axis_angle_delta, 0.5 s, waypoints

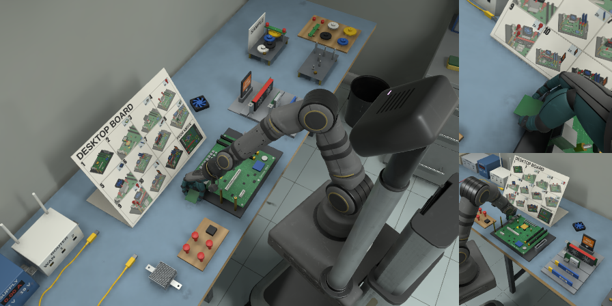R 434 266 13, -13 27 -95, 93 37 -3, 22, tips 13 16 104, 12 64 105, 6 38 53. Base. Camera -167 651 1157, 45 -41 -79, -67 -74 0

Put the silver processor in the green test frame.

position: -0.1 0.8 0.8; rotation: -0.87 -0.38 -0.32 15.9; gripper: 0.7; thumb: 0.1 1.3 -0.3; index: 0.2 -1.4 -0.3; middle: 0.0 0.0 0.0
base: 0.0 0.0 0.0
